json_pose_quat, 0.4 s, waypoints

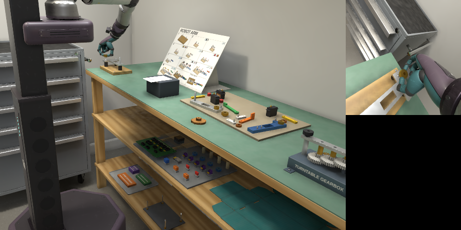R 427 501 925, -1 -2 -100, -51 86 -1, 13, tips 18 27 107, 18 65 108, 6 45 63, -10 43 56, -22 41 51. Base. Camera -313 -1316 1301, 53 77 -36, 83 -55 4
{"arm": {"position": [0.427, 0.501, 0.925], "rotation": [0.005, 0.263, -0.965, 0.007], "gripper": 0.013, "thumb": [0.018, 0.027, 0.107], "index": [0.018, 0.065, 0.108], "middle": [0.006, 0.045, 0.063], "ring": [-0.010, 0.043, 0.056], "little": [-0.022, 0.041, 0.051]}, "base": [0.000, 0.000, 0.000]}

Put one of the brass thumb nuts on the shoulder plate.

{"arm": {"position": [0.428, 0.501, 0.924], "rotation": [0.004, 0.262, -0.965, 0.006], "gripper": 0.009, "thumb": [0.017, 0.028, 0.106], "index": [0.018, 0.060, 0.106], "middle": [0.006, 0.044, 0.065], "ring": [-0.010, 0.042, 0.057], "little": [-0.022, 0.041, 0.052]}}
